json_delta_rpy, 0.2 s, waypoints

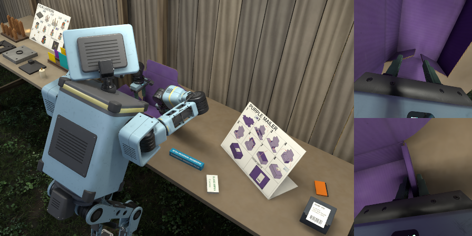R 546 -54 40, 38 -7 -92, -3 -100 6, 22. L 544 169 91, 8 0 -100, -100 0 -8, 54. Base. Camera -785 -965 1324, 66 42 -62, 57 -82 4

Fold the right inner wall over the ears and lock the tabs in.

{"right": {"position": {"x": 3.5, "y": -8.7, "z": -6.0}, "rotation": {"roll": 1.4, "pitch": 0.4, "yaw": 0.5}, "grip": 0.07}, "left": {"position": {"x": 0.0, "y": 2.3, "z": -11.1}, "rotation": {"roll": 0.6, "pitch": 1.3, "yaw": 0.3}, "grip": 0.50}, "base": {"forward": 0.0, "left": -0.2, "turn_left": 0.0}}
